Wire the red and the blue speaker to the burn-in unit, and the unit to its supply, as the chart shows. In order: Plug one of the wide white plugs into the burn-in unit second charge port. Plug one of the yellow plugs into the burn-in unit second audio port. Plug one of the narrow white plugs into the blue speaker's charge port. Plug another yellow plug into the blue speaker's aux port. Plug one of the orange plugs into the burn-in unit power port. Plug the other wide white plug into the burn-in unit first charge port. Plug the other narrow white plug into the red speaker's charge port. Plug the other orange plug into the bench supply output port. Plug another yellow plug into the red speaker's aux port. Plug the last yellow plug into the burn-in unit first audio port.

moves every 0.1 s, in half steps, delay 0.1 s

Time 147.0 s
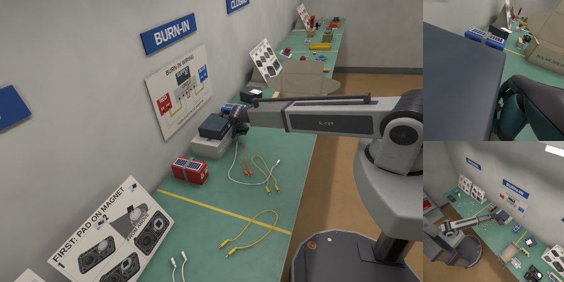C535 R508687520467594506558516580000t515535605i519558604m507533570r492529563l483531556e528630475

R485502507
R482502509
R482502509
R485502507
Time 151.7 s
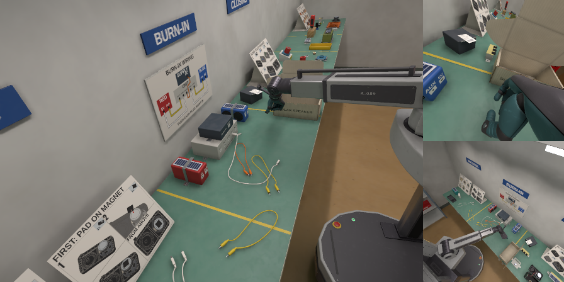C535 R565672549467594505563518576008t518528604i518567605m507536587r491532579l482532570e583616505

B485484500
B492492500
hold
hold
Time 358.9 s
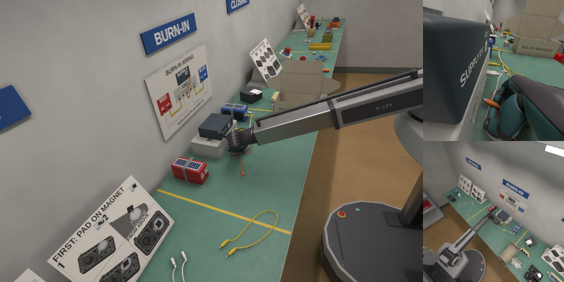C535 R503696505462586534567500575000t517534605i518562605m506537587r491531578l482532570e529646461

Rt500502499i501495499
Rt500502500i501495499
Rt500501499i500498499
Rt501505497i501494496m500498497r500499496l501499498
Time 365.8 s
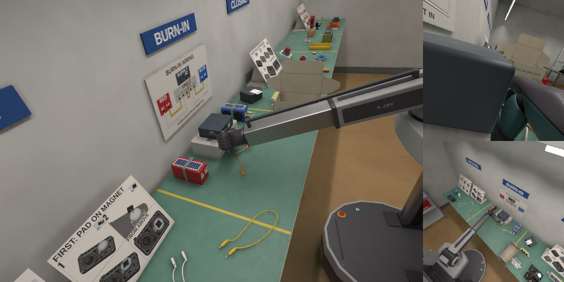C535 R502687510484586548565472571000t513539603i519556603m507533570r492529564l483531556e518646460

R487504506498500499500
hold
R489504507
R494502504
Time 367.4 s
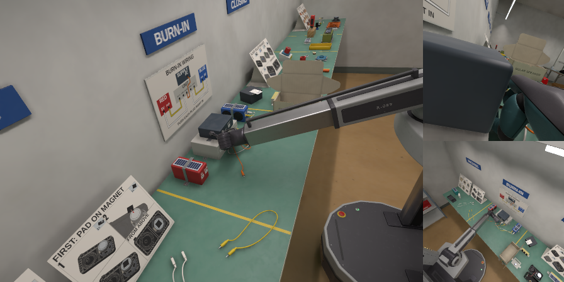C535 R503687510484587548565473571000t514537605i519558604m507533570r492529564l483531556e519645459

R506472487t500499499i500500499r500500501l500500501
R508464484t500497500i500502500r501500500l501500500
R515460475t501493500i499507501m500501507r500500504l501499504
R520458471t502495500i499506502m500502509r500499506l500499507
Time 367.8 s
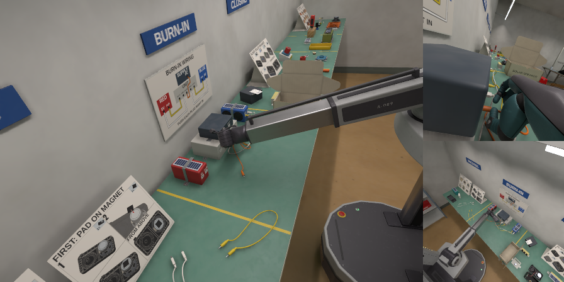C535 R505679506484586548565473571000t515534604i519560604m507533571r493529566l483530557e522638456

R518460479i499504501m500502509r499502509l499501507
R510470491t502500500m500502508l500501506
R503484497t501500500m500502507r499502505l500502507
R500494500t501500500m500501503r500501504l500502506
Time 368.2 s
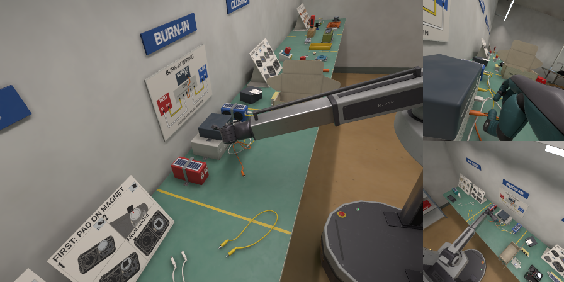C535 R508673502484587548565473571004t517531604i518565605m507535583r492531575l483531566e524632453

Rm499501503r500501503l500501502
Rl500501502
R499500502l500500502
Rm500500502
hold
R499498502
hold
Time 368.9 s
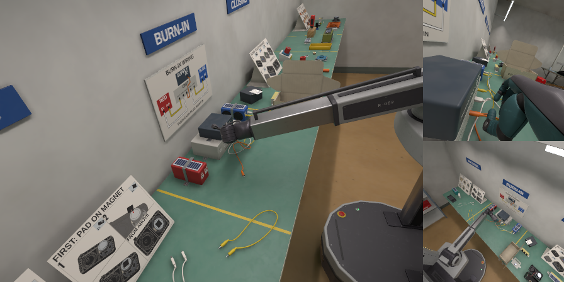C535 R508673502484586548565473571004t517531604i518565605m506536587r492532578l482532570e524632453

R499500502
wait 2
B500502500
B501506500
B502513500
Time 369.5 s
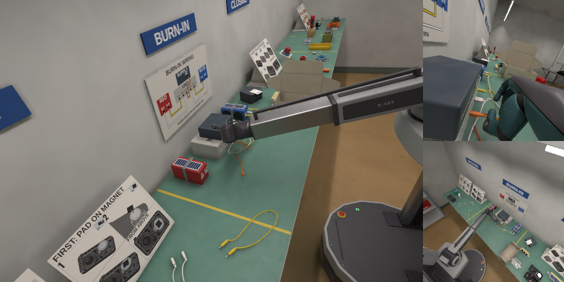C535 R507673502484587548565473571004t517531604i518565605m506536587r492532578l482532570e524632452

B504520500
B505527500
B506534500
B507540500
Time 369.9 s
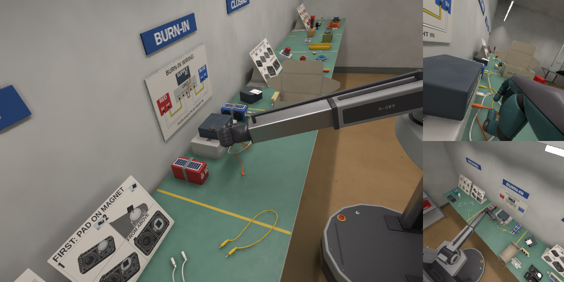C535 R503673493484587548565473571004t517531604i518565605m506536587r492532578l482532570e519632441

B508546500
B509551500
B509556500
B510561500
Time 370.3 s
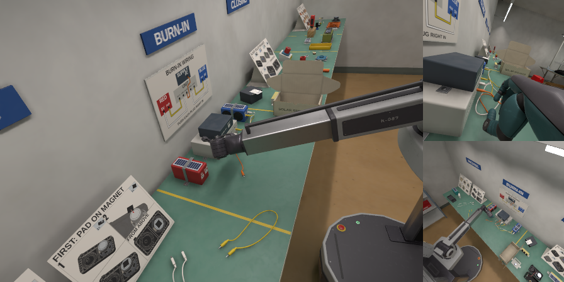C535 R496673477484587548565473571004t517531604i518565605m506536587r492532578l482532570e512632427

B511564500
B512567501
B512569501
B512571500
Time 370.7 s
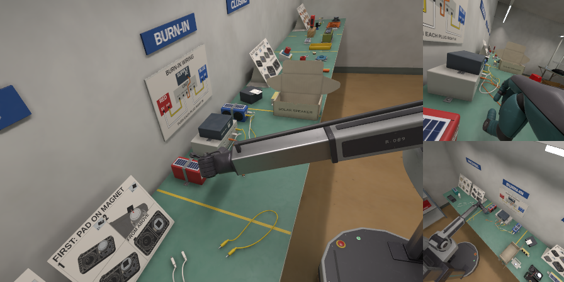C535 R483673448484586548565473571004t517531604i518565605m506536587r492532578l482532570e498632395

B512572500
B512572500
R499500502 B513571500
B512570500
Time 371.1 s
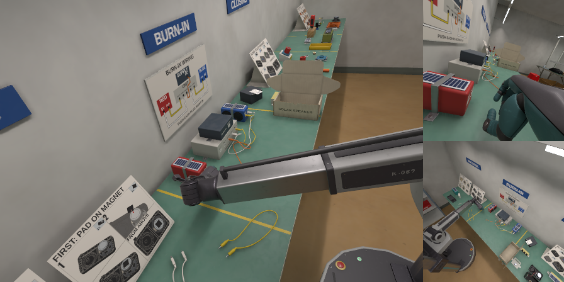C535 R470673419484586548565473571004t517531604i518565605m506536587r492532578l482532570e485632366

B512568500
B511565500
B510562500
B510558500
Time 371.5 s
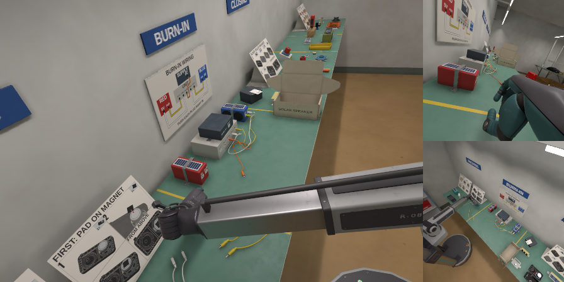C535 R458673392484586548565473571004t517531604i518565605m506536587r492532578l482532570e473632340

B510553500
B508548500
B507542500
B506536500
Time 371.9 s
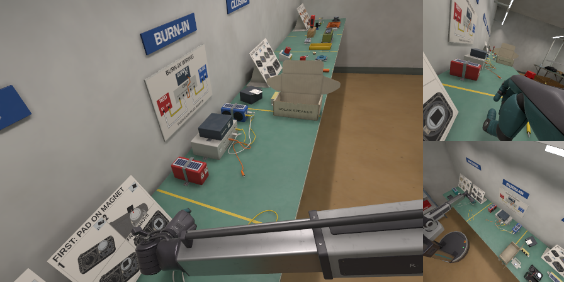C535 R449673373484586548565473571004t517531604i518565605m506536587r492532578l482532570e466632324

B505530500
B504523500
B503516501
B502509501
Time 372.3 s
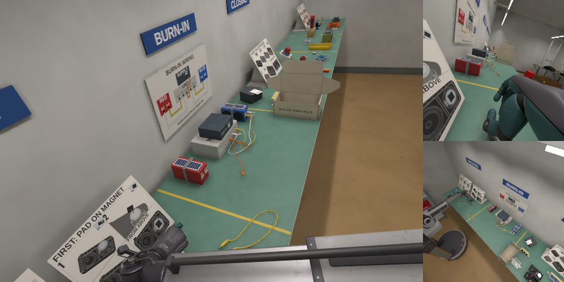C535 R443673360484586548565473571004t517531604i518565605m506536587r492532578l482532570e460632310

hold
hold
hold
hold
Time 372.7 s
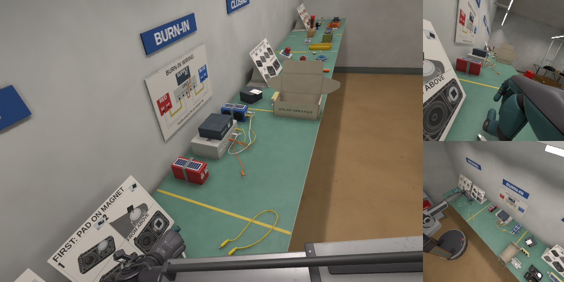C535 R443673359484586548565473571004t517531604i518565605m506536587r492532578l482532570e460632309

hold
Rt501497503i499504505
Rt501489510i497515513
Rt501475517i497529515
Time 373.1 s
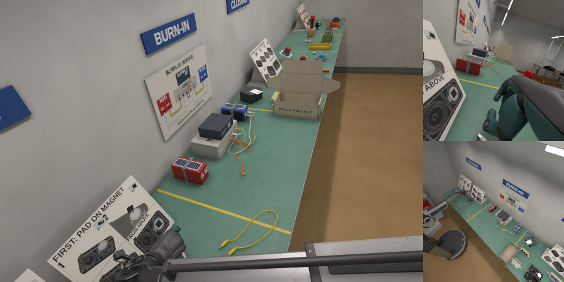C535 R443673359484586548565473571007t518530606i518567608m506536587r492532578l482532570e460632309

Rt499466515i499532508
Rt498471507i500521501
Rt497482501i500511498
Rt499493500
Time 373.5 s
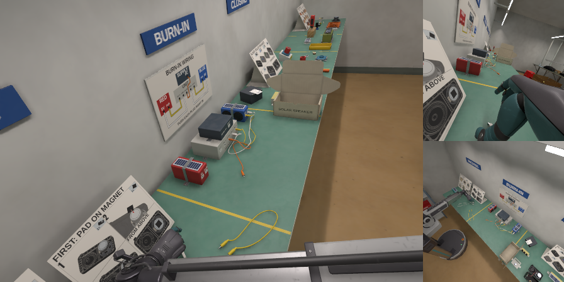C535 R443673359484586548565473571055t517497622i516599620m506536587r492532578l482532570e460632309

Rt498497500
R500500500t499502500i500499500
R504498489498504506500t499506500i500496502
R509496474497510514500t500509500i500493502
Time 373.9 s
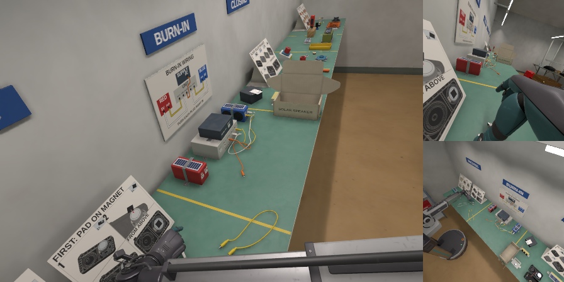C535 R443673358484586548565473571063t515492622i515602619m506536587r492532578l482532570e460632309

R514494460495518520500t500510500i500491503
R514496452493522525500t500511500i500491502
R515510450492526531500t500511500i500492502
R516528453491528533500t500510500i500491502
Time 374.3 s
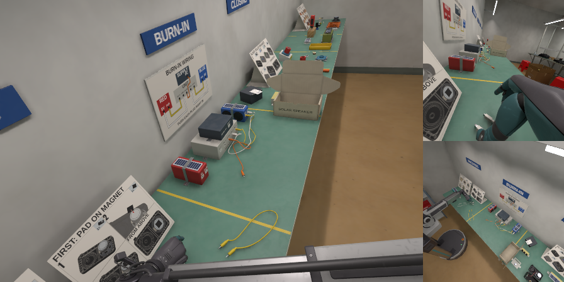C535 R445671351477585548576485564048t515502622i515593621m506536587r492532578l482532570e462629304

R512542466492524529500t500508500i500492501
R506550481493518521500t500506500i500491501
R503544492496510511500t500505500i500490500
R501534498t500504500i500489500
